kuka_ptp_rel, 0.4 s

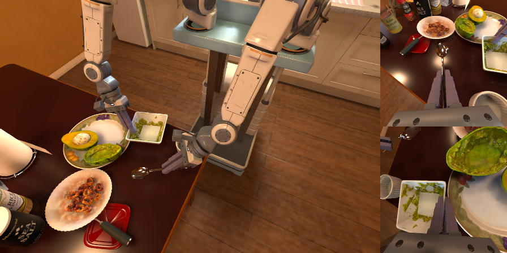R joints 23 58 98 55 34 93, 747 -266 48, 22 40 -89, 29 -90 -33, 4. L joints -13 60 93 109 29 34, 834 -51 81, 42 -56 -72, -82 -57 -3, 8. Torso joints 879. Camera 1001 118 626, -52 -25 -81, -43 90 -1

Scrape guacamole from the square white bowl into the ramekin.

R: GRIP(0.0)
L: PTP_REL {A1 -2.02, A2 -3.75, A3 -2.93, A4 -33.46, A5 -1.70, A6 22.49}
L: GRIP(0.0)
